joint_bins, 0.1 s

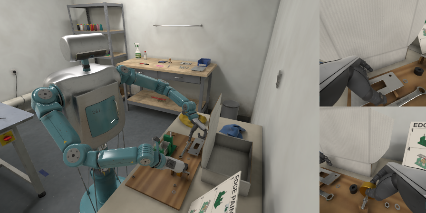R joints 55 9 -48 64 51 -46 38, 621 26 77, -8 61 -79, 99 13 0, 4, tips 15 33 124, 15 60 125, 6 44 65. L joints 54 52 -60 79 78 -32 34, 600 279 59, 7 -56 -82, -99 -13 0, 53, tips 15 -1 125, 15 -93 126, 6 -44 74. Torso joints 344. Base. Camera 906 -539 721, -52 73 -45, 82 57 -2

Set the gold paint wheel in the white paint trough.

127 130 128 141 122 121 138 0 128 128 128 128 128 128 128 128 128 128 128 128 128 128 128 128 141 128 128 128 128 128 128 128 128 128 128 128 128 128
